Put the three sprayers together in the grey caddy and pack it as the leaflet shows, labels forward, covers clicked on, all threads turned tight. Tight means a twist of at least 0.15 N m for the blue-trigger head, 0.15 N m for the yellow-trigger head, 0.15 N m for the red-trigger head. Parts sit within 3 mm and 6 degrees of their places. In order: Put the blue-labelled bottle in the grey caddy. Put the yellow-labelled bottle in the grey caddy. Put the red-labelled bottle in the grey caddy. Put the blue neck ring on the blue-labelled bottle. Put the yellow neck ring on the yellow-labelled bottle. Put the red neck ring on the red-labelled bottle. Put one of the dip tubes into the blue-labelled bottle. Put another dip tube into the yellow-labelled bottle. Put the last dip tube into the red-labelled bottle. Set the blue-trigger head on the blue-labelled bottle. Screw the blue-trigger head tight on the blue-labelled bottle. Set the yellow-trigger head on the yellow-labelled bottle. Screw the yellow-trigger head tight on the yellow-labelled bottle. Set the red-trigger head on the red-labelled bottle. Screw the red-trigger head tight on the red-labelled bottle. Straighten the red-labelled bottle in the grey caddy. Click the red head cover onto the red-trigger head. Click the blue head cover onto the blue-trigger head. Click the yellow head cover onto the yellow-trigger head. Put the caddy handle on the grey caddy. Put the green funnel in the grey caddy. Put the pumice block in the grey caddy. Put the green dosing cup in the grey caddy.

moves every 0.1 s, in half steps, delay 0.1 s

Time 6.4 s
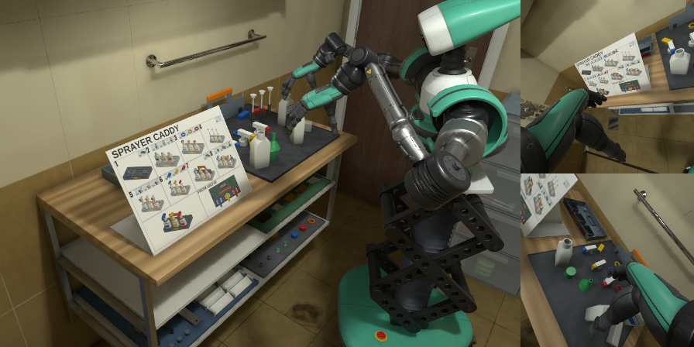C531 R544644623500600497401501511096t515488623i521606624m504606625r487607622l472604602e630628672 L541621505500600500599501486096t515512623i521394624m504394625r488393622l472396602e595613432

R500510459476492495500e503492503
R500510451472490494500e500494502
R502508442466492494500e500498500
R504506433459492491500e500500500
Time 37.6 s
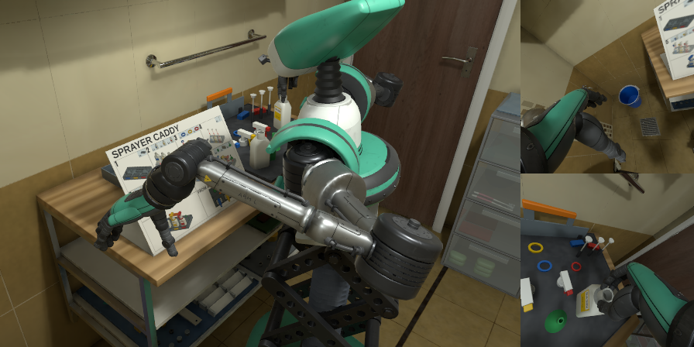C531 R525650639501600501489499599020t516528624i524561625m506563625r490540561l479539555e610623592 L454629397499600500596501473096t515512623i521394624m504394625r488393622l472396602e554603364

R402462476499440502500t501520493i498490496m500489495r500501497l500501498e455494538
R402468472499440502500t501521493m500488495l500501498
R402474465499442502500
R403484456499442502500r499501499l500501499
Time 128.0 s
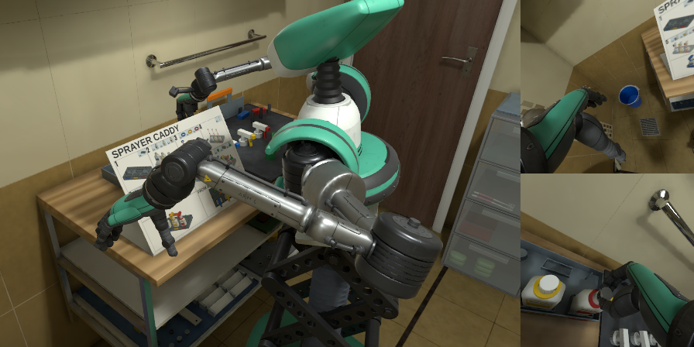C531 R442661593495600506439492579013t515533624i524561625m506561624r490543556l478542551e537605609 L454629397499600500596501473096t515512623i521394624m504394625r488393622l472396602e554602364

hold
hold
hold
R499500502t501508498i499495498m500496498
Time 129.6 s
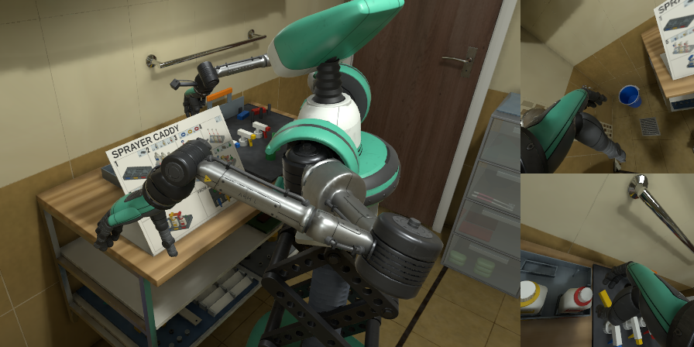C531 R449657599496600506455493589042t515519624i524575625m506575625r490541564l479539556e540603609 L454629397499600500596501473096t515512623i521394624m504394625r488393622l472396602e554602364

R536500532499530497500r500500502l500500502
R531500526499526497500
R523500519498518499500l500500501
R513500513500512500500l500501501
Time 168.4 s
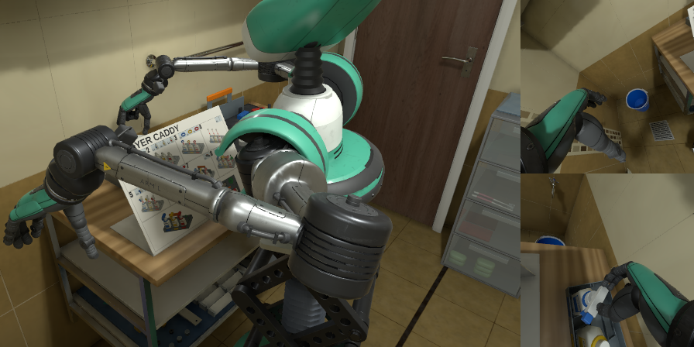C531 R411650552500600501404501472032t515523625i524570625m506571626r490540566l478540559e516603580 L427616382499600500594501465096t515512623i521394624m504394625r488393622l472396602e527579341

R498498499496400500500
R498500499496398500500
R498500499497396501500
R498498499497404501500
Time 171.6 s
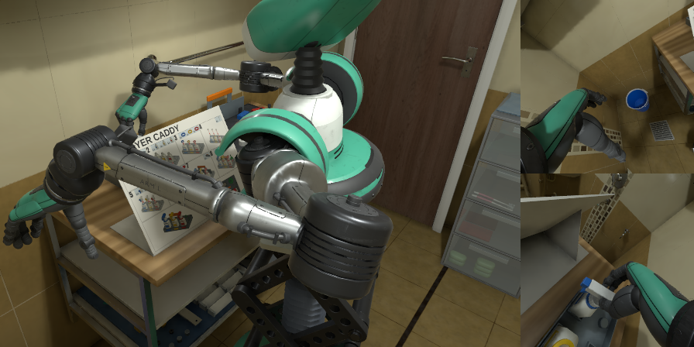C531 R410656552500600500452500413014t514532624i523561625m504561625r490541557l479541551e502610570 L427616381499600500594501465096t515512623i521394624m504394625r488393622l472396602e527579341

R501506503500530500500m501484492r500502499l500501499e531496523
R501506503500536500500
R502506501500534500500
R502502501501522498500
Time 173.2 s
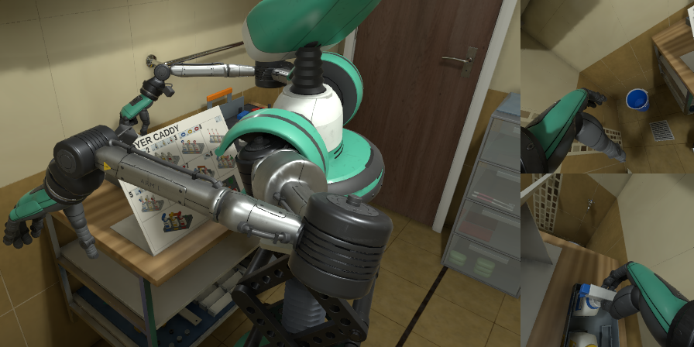C531 R410656552499600500414499448014t510532624i523559625m505563625r490543556l478542550e513608578 L427616381499600500594501466096t515512623i521394624m504394625r488393622l472396602e527579341

Rt513536483m500480490
R500500500501498498500t511528489i498489496m500484493
R500500500501484498500t504510498i499496499m500494498
R500500500500472500500t500499500i500501500m500501500
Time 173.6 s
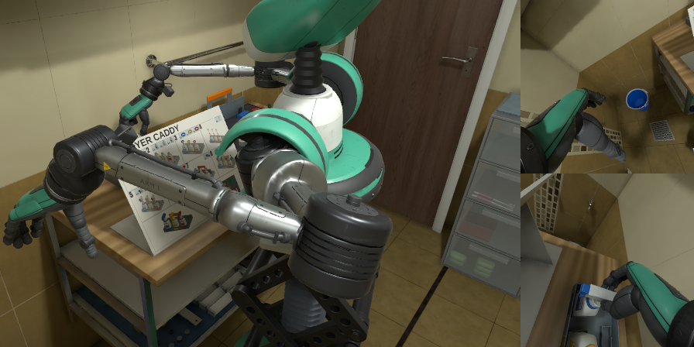C531 R410656552500600500415500447014t510532624i523559625m505563625r490543556l478542550e513608578 L427616381499600500594501466096t515512623i521394624m504394625r488393622l472396602e527579341

R500502500500478500500t499499500i500501500
Rt499499499i500501499m500503500
R502500501500498500500t499499499i500502499m500503500
Rt501494500i500505500m500506500r500499502l500499501
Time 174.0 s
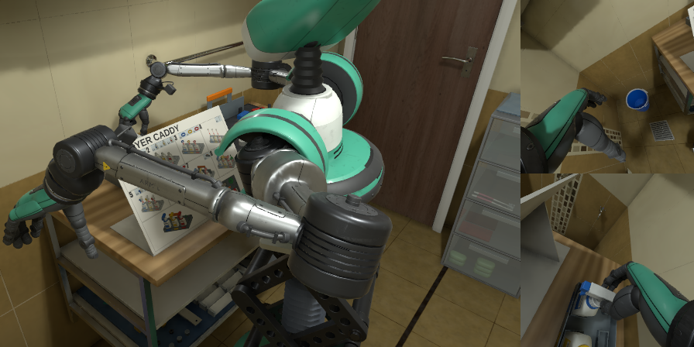C531 R410656552500600500423500437019t510529624i523561625m505565625r490543556l478542550e511609576 L427616382499600500594501465096t515512623i521394624m504394625r488393622l472396602e527579341

Rt503492500i500510500m500507500r500497503l500499503
Rt504495501i500508501m501504500r500498506l501498506
Rt503498500i500504500m501501500r500499504l500500504
Rr500500503l500500502
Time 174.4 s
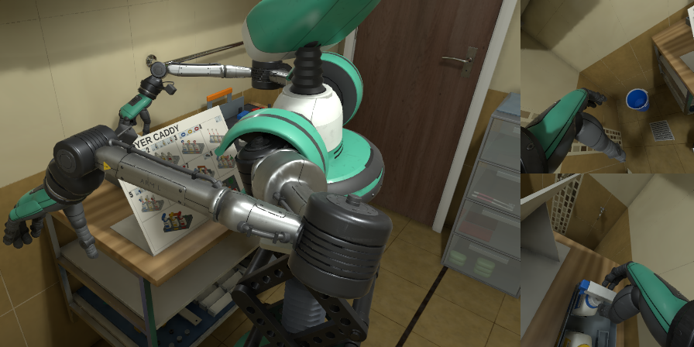C531 R410656552500600500423500436034t513522624i523570625m506571625r490540560l478540555e511609576 L427616382499600500594501466096t515512623i521394624m504394625r488393622l472396602e527579341

R501500498500498500500t502505500i501498500m501497500r500500505l501499504
R501498498500490500500t501506500i501497500m500495500l501499504
R501498498498480499500t501505500i500497500m500495500
R499498497500480500500t500504500i500496500m500495500
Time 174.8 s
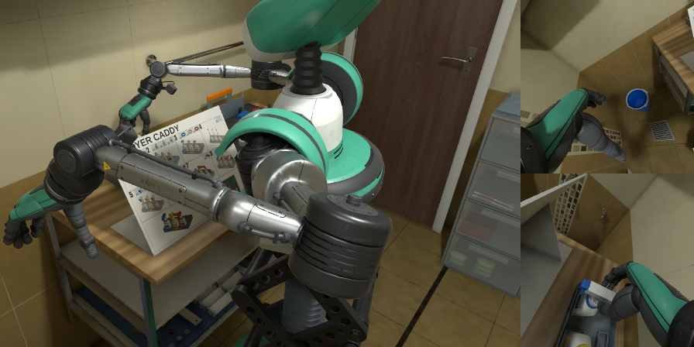C531 R410656552500600500426500433026t515527624i524568625m506567625r490540566l479539559e510609576 L427616382499600500594501466096t515512623i521394624m504394625r488393622l472396602e527579341

R499500497500484500500t500504500i500496500m500495500
R500500500i500496500m500495500
Rt500504500i500496500m500495500
R502504501t500499500i500496500m500500499
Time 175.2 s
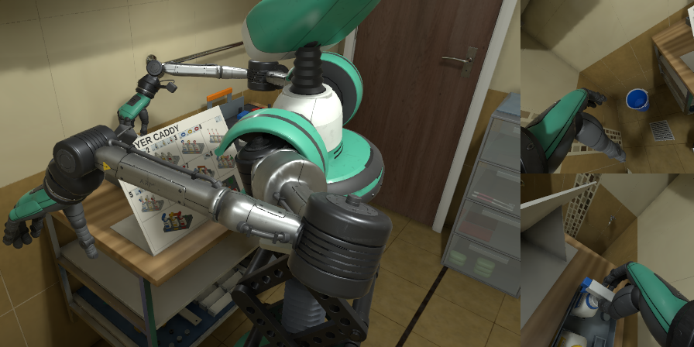C531 R410656551500600500433500426018t515530625i524563625m506562626r490540566l479539559e508609574 L427616382499600500594501465096t515512623i521394624m504394625r488393622l472396602e527579341

R500508500500494500500i500496500e496496498
R500506500500470500500t501508498i499498499m500495498
R500502500500446500500t502523492i498493497m499488496r500500498l500500498
R500500500498458499500t504535485i497486494m499483493r500500497
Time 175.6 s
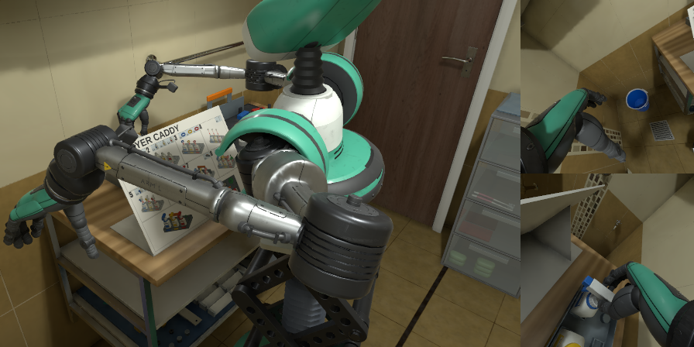C531 R410657552500600500444500417017t516530624i524562625m506561625r490540566l479539559e506609573 L427616382499600500594501466096t515512623i521394624m504394625r488393622l472396602e527579341

R500500500498482499500t503536483i498482493m499483492l501500497
Rr500500497
Rt501535484r500500497l501501498
Rt500535484i497482493m499485493l500500498
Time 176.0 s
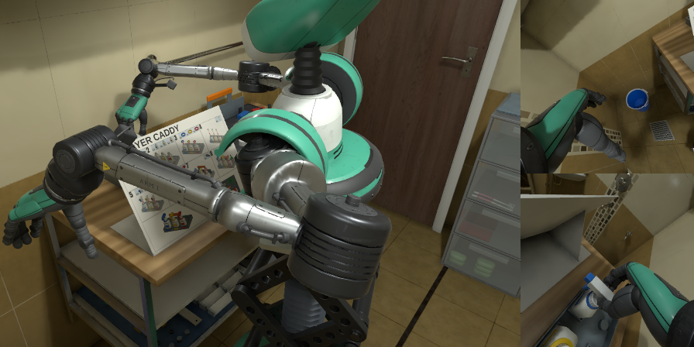C531 R410657552500600499455499410014t518532624i524563625m506559624r490540562l479539556e501609570 L427616382499600500594501466096t515512623i521394624m504394625r488393622l472396602e527579341

Rr500500497l500500498
R500500500500504500500
R500500500500512500500t499535484m500485492r500501497l500501498
R500500500502516501500
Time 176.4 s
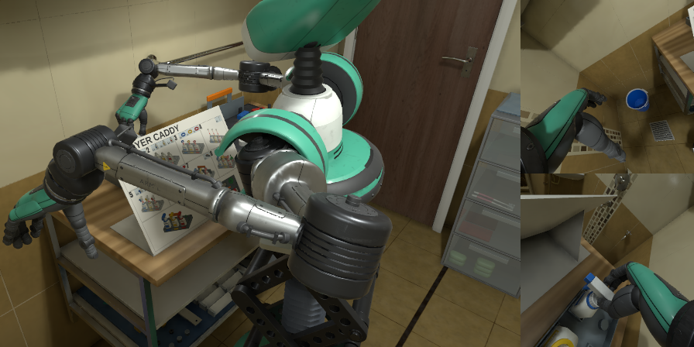C531 R410657552500600499453499412014t517532624i524562625m505559625r491540559l479540554e501609570 L427616381499600500594501466096t515512623i521394624m504394625r488393622l472396602e527579341

R503500499502518501500
R501500498500514500500m499484492r499501498l500501498
R500498500
R500498500500514500500
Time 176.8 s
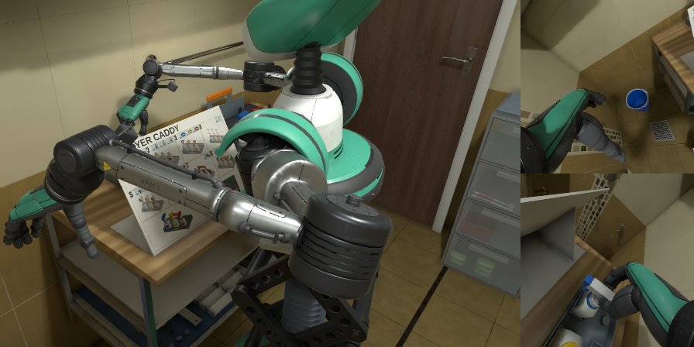C531 R410657552500600500444500417014t515532624i524562625m507560625r490541557l479541552e505610572 L427616382499600500594501466096t515512623i521394624m504394625r488393622l472396602e527579341

R500498500500532500500r500502499
R500498500500536500500
R500498500500520500500i497484494m498482491
hold
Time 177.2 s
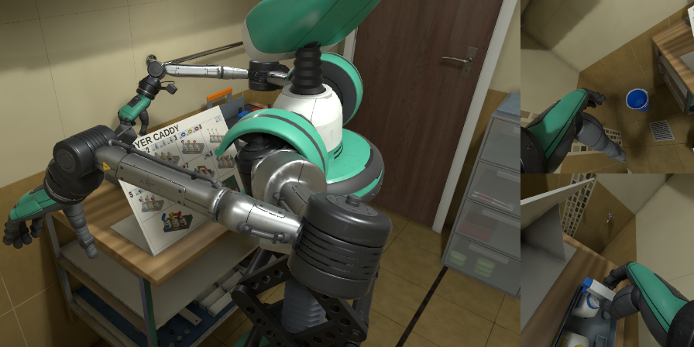C531 R410657552500600500429500429014t513532624i524561625m507561625r490543556l478541551e509609575 L427616382499600500594501466096t515512623i521394624m504394625r488393622l472396602e527579341

hold
Rt505534484
hold
R502498501500502500500e501490503
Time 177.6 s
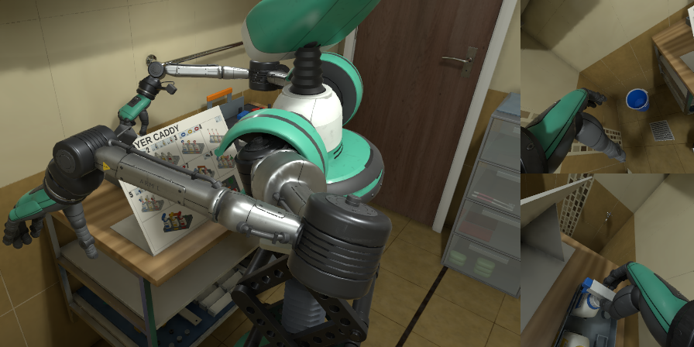C531 R410657551500600500429500430014t513532624i523561625m506561625r490543556l478541551e509609575 L427616382499600500594501465096t515512623i521394624m504394625r488393622l472396602e527579341

R502498501500514500500
R500498500500522500500
R500498500500516500500t507534484i498485494m499481490
hold
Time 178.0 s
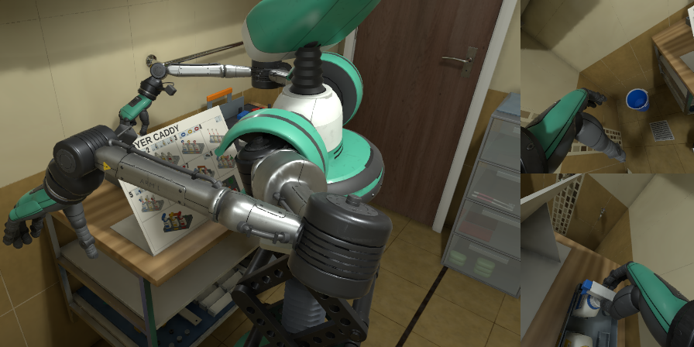C531 R410657551500600500422500437014t511532624i523560625m507561625r490543556l478541551e511608576 L427616382499600500594501466096t515512623i521394624m504394625r488393622l472396602e527579341

hold
hold
Rt508535484i497487495m495480490
hold
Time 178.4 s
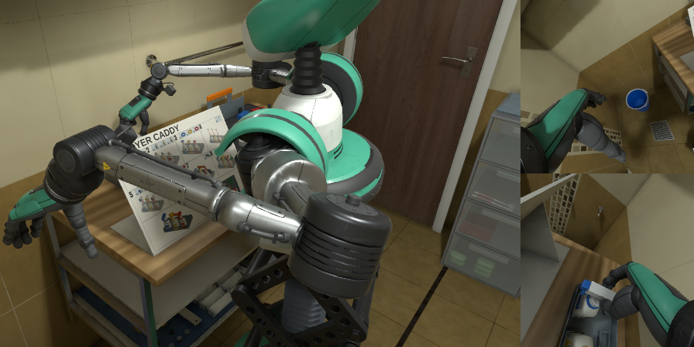C531 R410657552500600500422499438014t513532624i525560625m510561625r490543556l478541551e511608577 L427616382499600500594501466096t515512623i521394624m504394625r488393622l472396602e527579341

R503498499
hold
R502498501t508535484m494479489
hold
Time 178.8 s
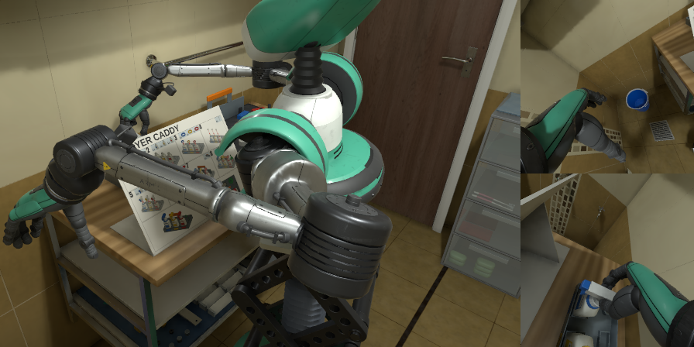C531 R410656551500600500422499438014t514532624i525560625m511561625r490543556l478541551e511608577 L427616382499600500594501466096t515512623i521394624m504394625r488393622l472396602e527579341

hold
R500498500500512500500
R501498498500522500500
R503498499500518500500t510535484m495478488
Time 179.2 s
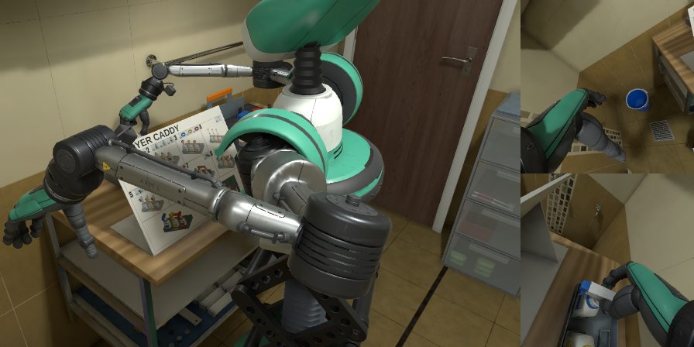C531 R410656552500600500419499442014t513532624i524559625m510561625r490543556l478541551e512608577 L427616382499600500594501466096t515512623i521394624m504394625r488393622l472396602e527579341

hold
Rt513535483
Rt515536483i498489495m500479489
hold
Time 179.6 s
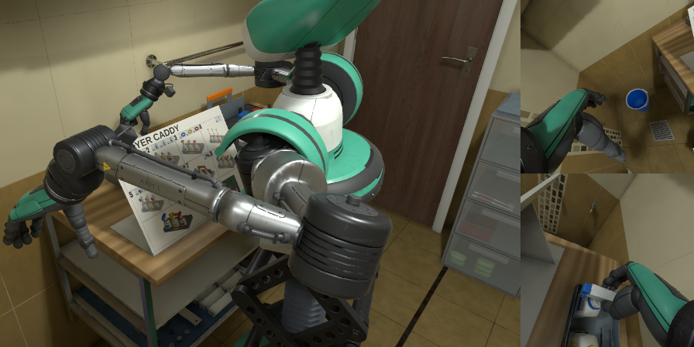C531 R411656551500600499416499446014t510531624i524558624m504561625r490543556l478541551e513607578 L427616381499600500594501466096t515512623i521394624m504394625r488393622l472396602e527579341

hold
Rt513536483m494477487
R501500498501496498500t509525491i498493497m495484492
R500500500501480498500t502506499i499498500m499496499
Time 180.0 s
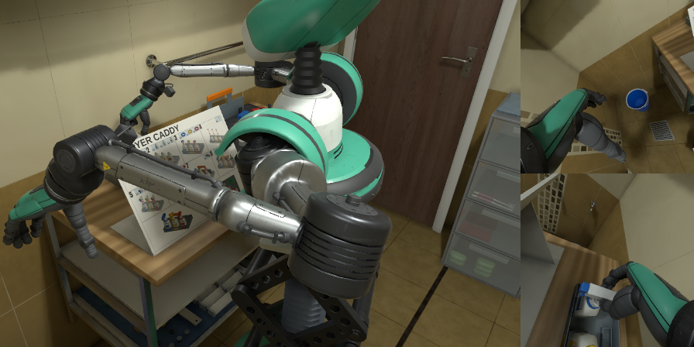C531 R410656552500600499416499445014t513531624i525558624m509561625r490543556l478541551e513607578 L427616382499600500594501465096t515512623i521394624m504394625r488393622l472396602e527579341

R500500500500472500500t500499500i500501500m502500500
R500500500500480500500t500499500i500501500m501502500
R500500500t500499499i500502499m501502499
Rt500499500i500502500m501503500
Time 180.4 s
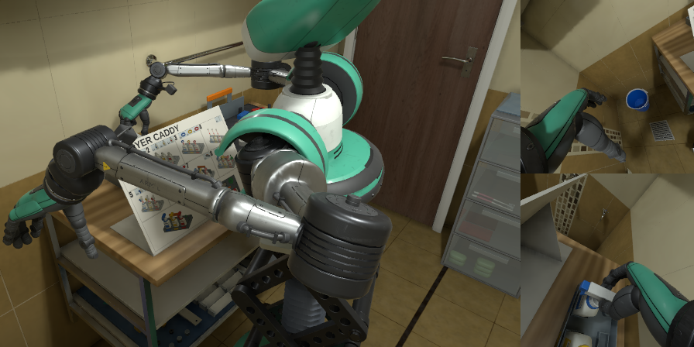C531 R410657552500600500425500434018t513528625i525561624m511563625r490543556l478541551e510608576 L427616382499600500594501465096t515512623i521394624m504394625r488393622l472396602e527579341

Rt500494499i500508500m500507500r500499502l500499501
Rt501494500i500509501m498507500r500496503l501497503
Ri500507501m498505500r500499505l500498505
Rt502499500i499503501m497502500r500499503
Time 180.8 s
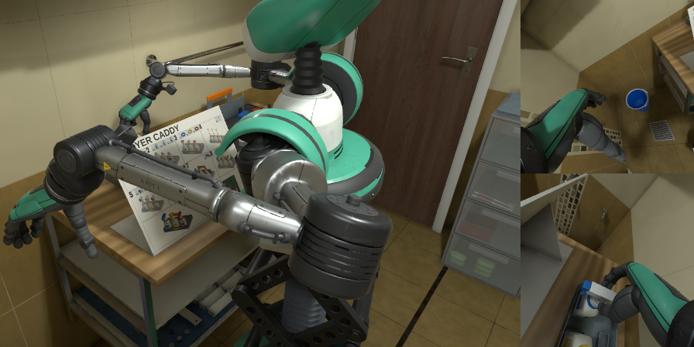C531 R410656552500600500425500434031t514523624i525569625m510570625r490541558l479539553e510608576 L427616382499600500594501466096t515512623i521394624m504394625r488393622l472396602e527579341

Rm497500500r500501505l500500502
R500498500500496500500t501505500i499497500m497497500r500499506l501500504
R499496502499484502500i500495500m499495500
R496496503499474502500i500495500
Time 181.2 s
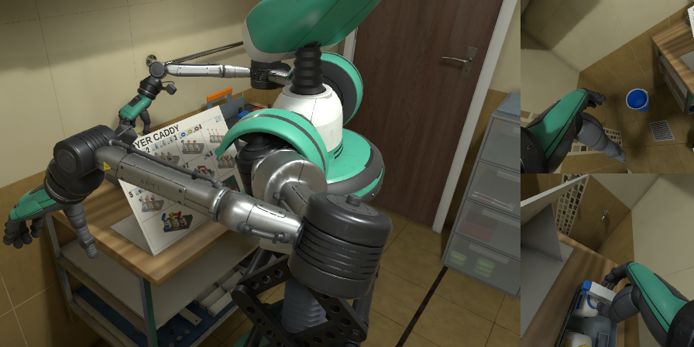C531 R410656552500600500427500432029t515525624i524569625m506569625r490540565l479539558e510608576 L427616382499600500594501466096t515512623i521394624m504394625r488393622l472396602e527579341

R496496503500482500500t500503500i500495500m500495500
Rt500503500i500495500m500495500
Rt500503500i500495500m500495500
R502500501t500504500i500495500m500495500
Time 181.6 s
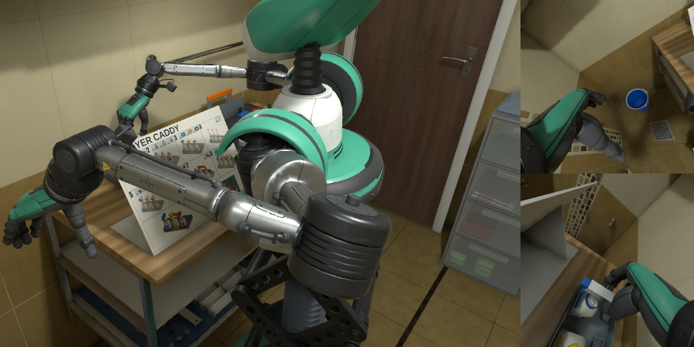C531 R410656552500600500434500425019t515529624i524563626m506563625r490540566l479539559e507609574 L427616382499600500594501465096t515512623i521394624m504394625r488393622l472396602e527579341

R502504501t499500500i500499500m500499500
R502508501500492500500t501515496i499493497m499494497r500500498l500500499
R499506502500462500500t503528489i498487495m499488494r500500497l500500497
R500504500498440499500t504535484i497483493m499484492l501500497
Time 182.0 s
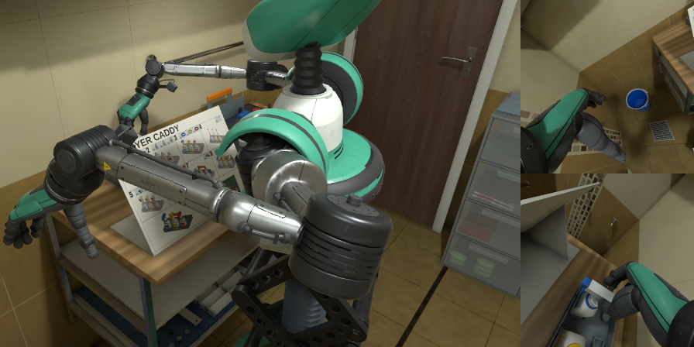C531 R410656552500600500438500422016t515530624i524561625m506560625r490540565l479539559e507609574 L427616381499600500594501466096t515512623i521394624m504394625r488393622l472396602e527579341

R499502497498454499500i497482493r500500497
R501502498t501534485i496480492r500500497l501501498
Rl500500498
Rr500500497l500500498
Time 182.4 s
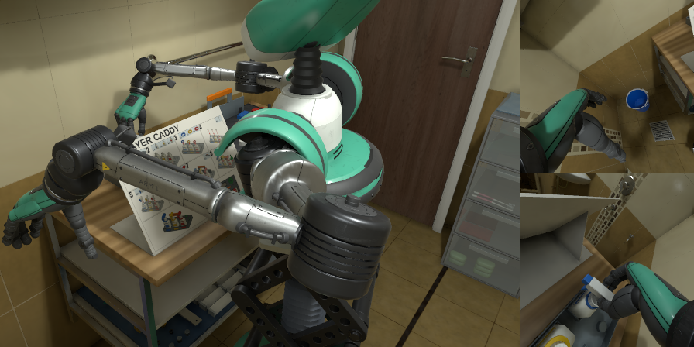C531 R410656552500600500460499408014t517532624i523561625m506559624r490540562l479540555e499609568 L427616381499600500594501465096t515512623i521394624m504394625r488393622l472396602e527579341

R499502502500502500500l500500498
R499502502500510500500t501533484r500500497l500501498
R500502500501518498500e519498515
R500502500503522499500
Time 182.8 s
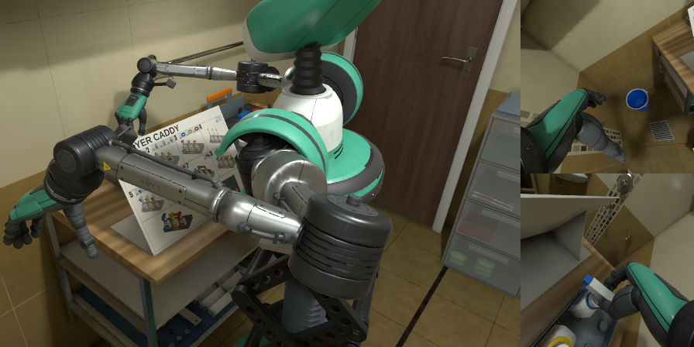C531 R410657552500600500456500410014t516532624i522561625m506559624r490540559l479540553e500609568 L427616381499600500594501466096t515512623i521394624m504394625r488393622l472396602e527579341

R500502500502522501500t502533485r500501498l500501499
R502498501
R501496503500510500500
R499498502500526500500r499502499l500501499
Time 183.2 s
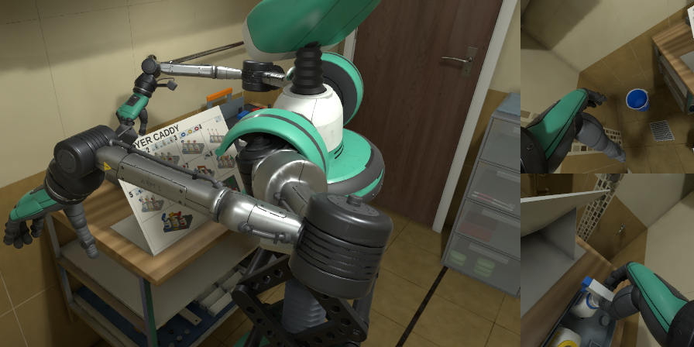C531 R410656552500600500446500416014t515531624i522561625m506560625r491541557l478541552e504609571 L427616381499600500594501466096t515512623i521394624m504394625r488393622l472396602e527579341

R500498500500538500500
R501498498500528500500e523492517
Ri499483493m499483492
hold
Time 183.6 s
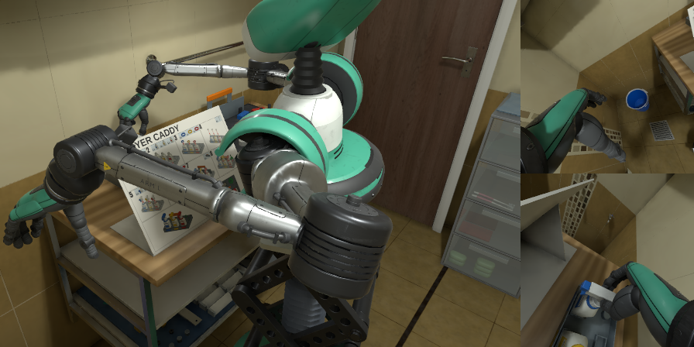C531 R410656552500600500431500428014t511532623i522559625m507561625r490542556l478542551e508609575 L427616382499600500594501465096t515512623i521394624m504394625r488393622l472396602e527579341

Rt508533485r500501500
hold
hold
R502498501500508500500
